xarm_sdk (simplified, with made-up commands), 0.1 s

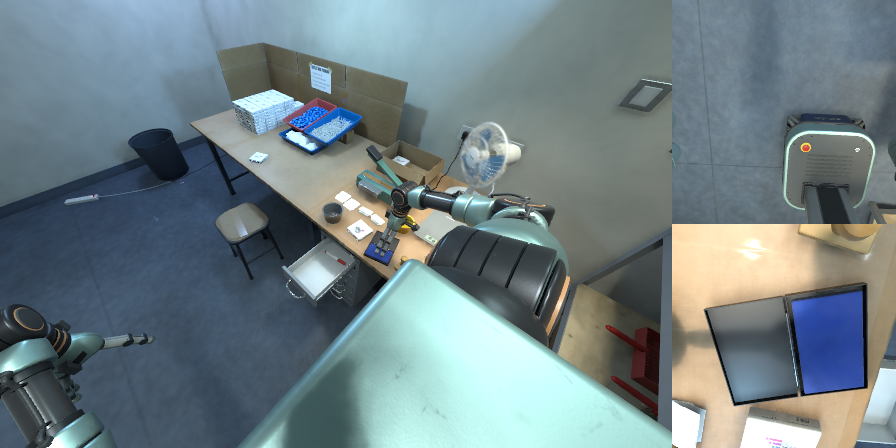R 338 -607 320, 2 0 -100, -16 99 -1, 126, tips 0 -102 126, 12 101 129, -12 101 129. L 545 237 428, 0 0 -100, 0 -100 0, 126, tips 0 75 145, 12 -74 147, -12 -74 147. Camera 108 -58 1034, 46 -47 -75, -71 -70 0
right.set_servo_cartesian([337.8, -607.0, 320.2, -179.6, 1.2, -170.9])
right.set_gripper_position(850)
right.move_thumb(0.0, -101.6, 125.6)
right.move_index(11.5, 101.1, 129.4)
right.move_middle(-11.5, 101.1, 129.4)
left.set_servo_cartesian([545.1, 237.0, 428.0, -179.9, 0.0, 0.0])
left.set_gripper_position(850)
left.move_thumb(0.0, 75.2, 145.4)
left.move_index(11.5, -74.1, 146.5)
left.move_middle(-11.5, -74.1, 146.5)

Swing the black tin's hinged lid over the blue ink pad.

right.set_servo_cartesian([334.6, -606.3, 321.7, -180.5, 0.6, -167.4])
right.move_index(11.5, 102.4, 129.1)
right.move_middle(-11.5, 102.4, 129.1)
left.set_servo_cartesian([545.0, 237.1, 428.1, -179.9, 0.0, 0.0])
